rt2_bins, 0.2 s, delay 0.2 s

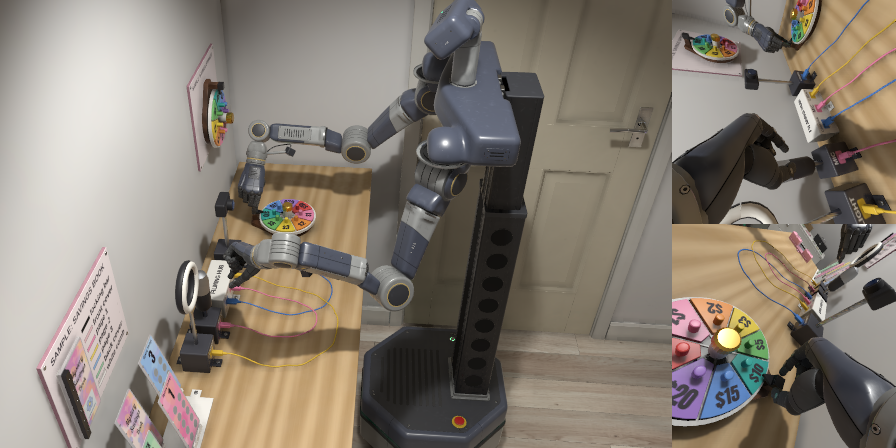R 612 -124 863, 14 1 -99, -4 100 0, 11, tips 15 28 124, 16 64 125, 7 45 64, -10 42 57, -22 41 51. L 581 346 992, 62 17 -77, -26 97 0, 8, tips 15 -30 124, 15 -63 126, 7 -44 74, -10 -40 66, -22 -40 59. Base. Camera 242 1578 2148, 5 -79 -62, -100 -7 1

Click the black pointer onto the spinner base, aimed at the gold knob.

0 127 136 129 128 128 128 218 129 128 129 128 128 128 128 129 127 128 127 128 129 127 131 128 128 128 128 128 128 234 128 128 128 128 128 128 128 128 128 128 128 128 128 128 128 128 128 128
